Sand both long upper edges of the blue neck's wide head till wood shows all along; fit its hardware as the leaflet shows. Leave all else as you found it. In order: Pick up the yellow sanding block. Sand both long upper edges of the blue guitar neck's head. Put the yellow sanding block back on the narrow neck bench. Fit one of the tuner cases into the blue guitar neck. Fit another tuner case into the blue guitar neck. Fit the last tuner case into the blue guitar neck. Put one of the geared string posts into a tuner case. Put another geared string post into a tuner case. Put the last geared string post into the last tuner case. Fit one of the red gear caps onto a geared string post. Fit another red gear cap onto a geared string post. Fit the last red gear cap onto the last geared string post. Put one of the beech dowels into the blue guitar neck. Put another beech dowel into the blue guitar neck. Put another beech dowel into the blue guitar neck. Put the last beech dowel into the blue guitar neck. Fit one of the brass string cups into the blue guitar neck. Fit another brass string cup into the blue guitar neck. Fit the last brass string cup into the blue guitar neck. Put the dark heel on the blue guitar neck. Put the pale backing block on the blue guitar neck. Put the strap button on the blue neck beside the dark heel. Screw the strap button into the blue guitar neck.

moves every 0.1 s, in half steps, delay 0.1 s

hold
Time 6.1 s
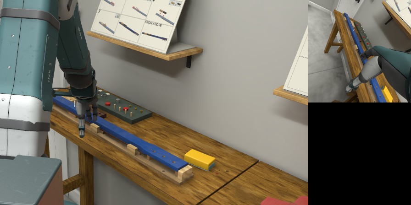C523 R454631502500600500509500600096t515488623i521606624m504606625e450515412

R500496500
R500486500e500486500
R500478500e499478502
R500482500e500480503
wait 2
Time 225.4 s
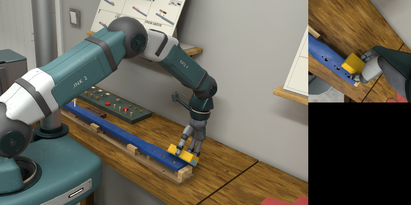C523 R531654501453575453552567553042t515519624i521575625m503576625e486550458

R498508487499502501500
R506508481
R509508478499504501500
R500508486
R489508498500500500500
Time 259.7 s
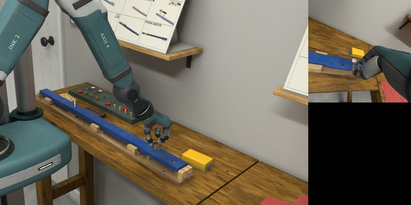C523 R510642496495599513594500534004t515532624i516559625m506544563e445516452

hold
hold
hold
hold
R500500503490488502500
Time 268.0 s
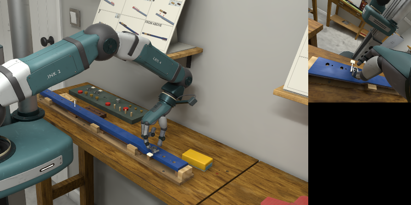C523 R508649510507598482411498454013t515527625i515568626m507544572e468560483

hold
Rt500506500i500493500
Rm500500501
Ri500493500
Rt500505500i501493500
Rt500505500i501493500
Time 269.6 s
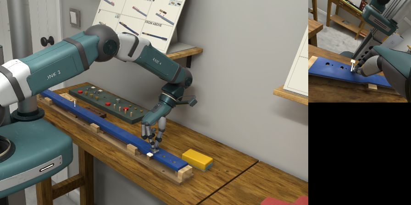C523 R508650510507598482411498455000t515540624i517550625m507544571e468561483

R500522500t501511496i502488495
Rt501513496
Rt501514495i502487495
Rt501515495i503486495m500500499
R501518499t501516494i503485494
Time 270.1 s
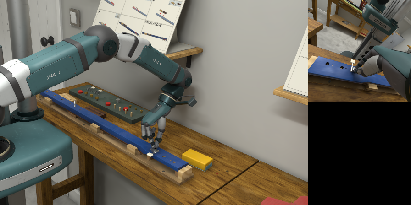C523 R508651510507598482411499455000t516540624i518549625m507544569e468561483

R500504497500504497500t501516494i502484493
R498490493497510492500
R497488492494528475500t501509496i502492496m500500501
R497490492490548458500t500496499i499508501m500500504
R496494490492562451500t500486500i498518501m500500506
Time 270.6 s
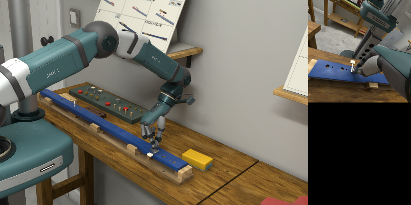C523 R508649509520595476405513472000t515540624i517551625m507543570e465554481

R498496490493568449500t500486501i498518501
R500496489497572451500
R501496487502574455500
R504496487505578457500
R504496487507580460500
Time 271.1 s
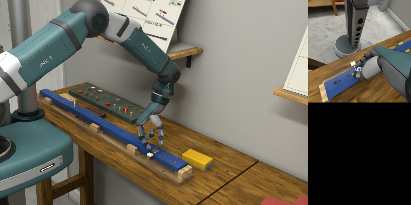C523 R508648506535582455420551531015t515526625i515568626m507544574e460540476

R505496489510582463500
R505496486515584467500
R505496486518584470500
R505494486521584473500
R505494486523586475500
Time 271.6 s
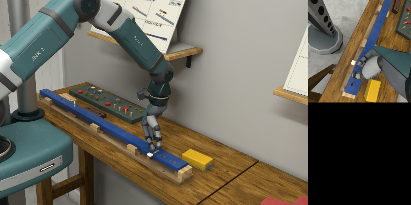C523 R509647502522580444472560575015t515525625i515568626m507544574e455530468

R505494486528586477500
R504494484532586481500
R504492484536586482500
R504494482539584485500
R504494482542582488500
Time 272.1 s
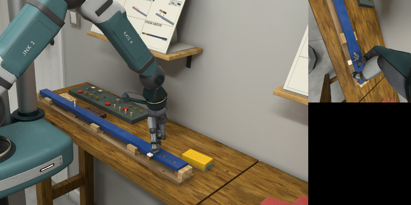C523 R510646499497593464551533579015t515525625i515568626m507544574e450522460

R504494479546580489500
R504494482549576489500
R511496497548566493500
R522496521542552496500
R540498554527526498500
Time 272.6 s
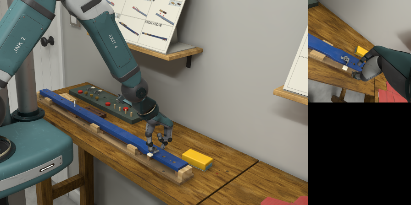C523 R512645499494600507591503540015t515525625i515568626m507544574e448519455

R552498582511502500500
R558496599501492499500
R558496602501490499500
R555496596501490499500
R550498589500490500500
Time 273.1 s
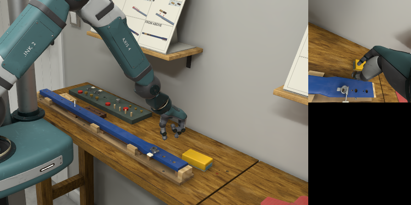C523 R526644522494599512590500543015t515525625i515568626m507544574e456528465

R539498573
R525498549501496499500
R513498524
R503498508
hold
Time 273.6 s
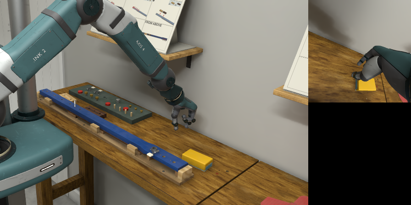C523 R532644534494599512589500546015t515525625i515568626m507544574e459534470

hold
hold
B496500500
B490500500
B481500500
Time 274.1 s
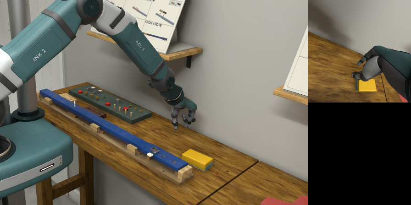C523 R531644535494599513589500546015t515525625i515568626m507544574e457534471

B473500500
B465500500
B458500500
B451500501
B445500501
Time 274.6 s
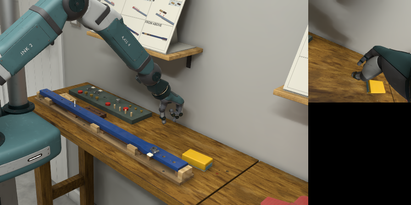C523 R516644550494599512589500546015t515525625i515568626m507544574e444534484

B440500500
B435500500
B431500500
B428500500
B425500500
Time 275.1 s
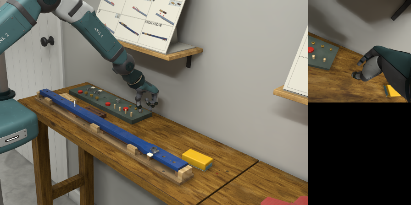C523 R491644575494599512589500546015t515525625i515568626m507544574e421534508

B424500501
B423500501
B424500501
B425500500
B428500500
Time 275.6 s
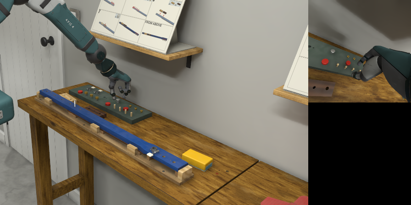C523 R464644602494599512589500546015t515525625i515568626m507544574e393534536

B431500500
B434500500
B439500500
B444500500
B450500501
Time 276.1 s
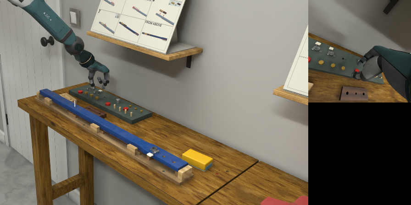C523 R441644625494599512589500546015t515525625i515568626m507544574e370534559

B457500500
B464500500
B472500500
B480500500
B488500500
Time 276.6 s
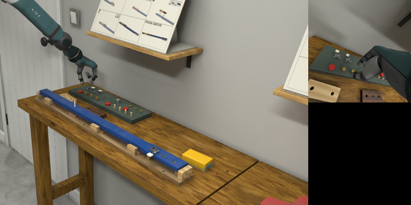C523 R431644636494599512589500546015t515525625i515568626m507544574e358534571

hold
hold
hold
hold
hold
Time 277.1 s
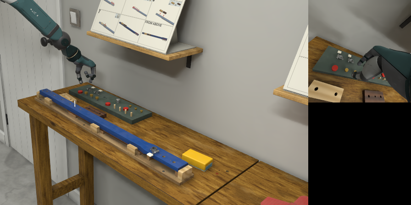C523 R430644636494599512589500546015t515525625i515568626m507544574e357534572

R514510508
R532524519
R552540533
R562546540
R546542536
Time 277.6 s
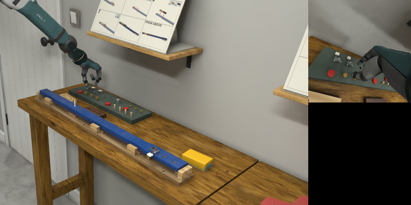C523 R439651642493599512589500546015t515525625i515568626m507544574e363545577

R523530525
R506514514
R502504504
hold
hold
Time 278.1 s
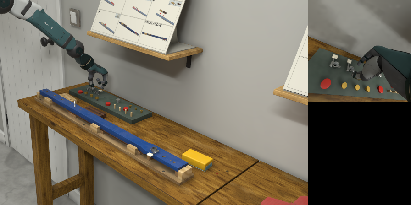C523 R442655645494599512589500546015t515525625i515568626m507544574e366551579

R496504510500498500500
R492508517500496500500
R493516516
R496520507
R499522501
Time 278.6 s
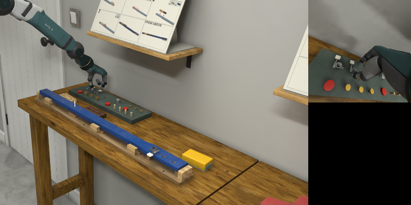C523 R441658648493599512588500548015t515525625i515568626m507544574e366553581

R499520499
R500512500
hold
hold
Rt500507500i500493500
hold
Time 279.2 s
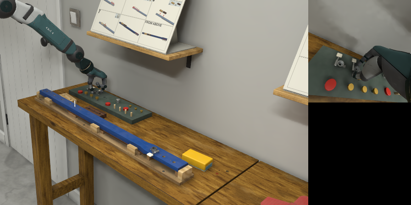C523 R441661648493599512588500548013t515527625i515567626m507544574e367555581

Ri501492500
Rt500506500i501492500
Rt500502499i500496499
Rt501509497i502490496m500500499
Rt502516495i503484494m500500497
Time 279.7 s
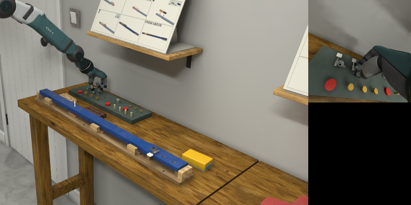C523 R441661648494599512588500548006t515531625i515561626m507544574e367555581

Rt502520493i503482493
Rm500500497
Rt502520493i503482493m500500497
Rt502519494m500500497
Ri503481493m500500497
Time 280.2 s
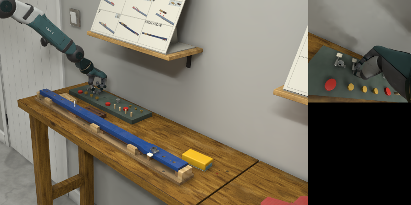C523 R441661648493599512588500548004t515532624i516560626m507544569e367555581

hold
R500498500m500500497
R500484500
R499468499
R499462499m500500497
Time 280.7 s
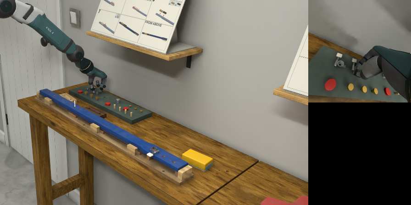C523 R441659648494599512588500548004t515532624i515560626m507544566e366553581

R500466500
R500480500
R500490500m500501498
hold
hold
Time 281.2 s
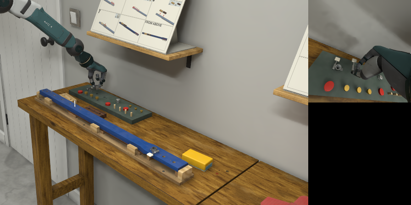C523 R441653648494599512588500548004t515532624i515560626m507545563e365550580

R490496487
R478492471500502500500
R462486447
R449484429500504500500
R440482421500504500500
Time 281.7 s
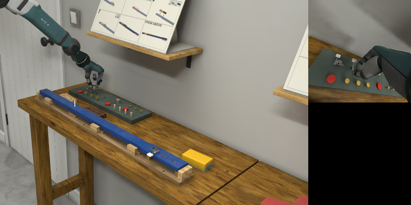C523 R434651639494599512589499546005t515532624i515560626m507545562e361541575

R436480417499506501500
R437476415499506501500
R439474414499506501500
R436478414499506501500
R436484414499506501500
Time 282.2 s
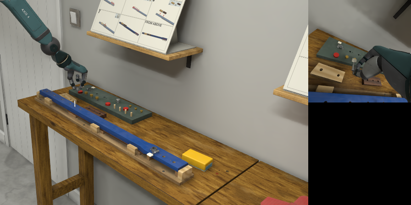C523 R418645617495599513591499541005t515532624i515560626m507545562e351525564

R439486416499508501500
R445484425499508501500
R459488441499506501500
R472492460499504501500
R487496479
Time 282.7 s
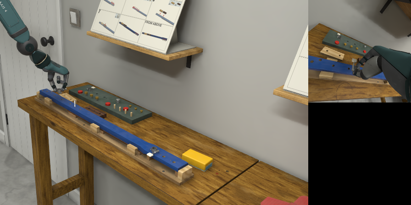C523 R406642601495599513593500536005t515532624i515560626m507545562e343516555

hold
hold
hold
B501500500
B506500500
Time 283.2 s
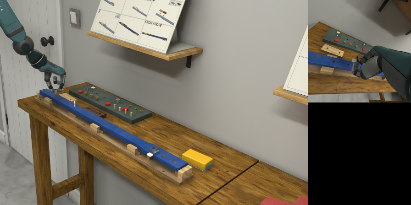C523 R406642600495599513593500536005t515532624i515560626m507545562e342516555

B513500500
B521500500
B529500500
B536500500
B542500500
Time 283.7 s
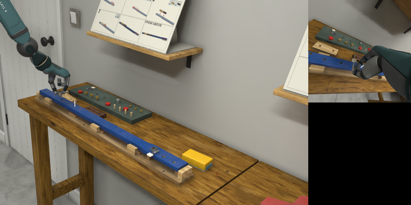C523 R414642592495599513593500536005t515532624i515560626m507545562e351516546

B548500499
B554500499
B559500500
B564500500
B568500500
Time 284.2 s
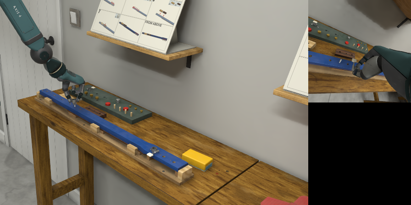C523 R434642572495599513593500536005t515532624i515560626m507545562e370516527

B571500499
B573500499
B575500499
B577500500
B577500500
